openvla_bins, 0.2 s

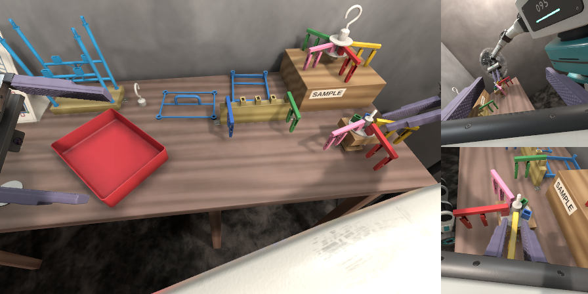R 478 -71 575, -72 28 64, 21 -79 58, 28. L -173 -5 264, 100 9 2, -9 97 -22, 128. Base. Head -20 53. Camera 533, 0 -60 -80

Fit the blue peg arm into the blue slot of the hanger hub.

126 114 111 128 131 128 55 128 128 128 128 128 128 255 128 128 128 128 128
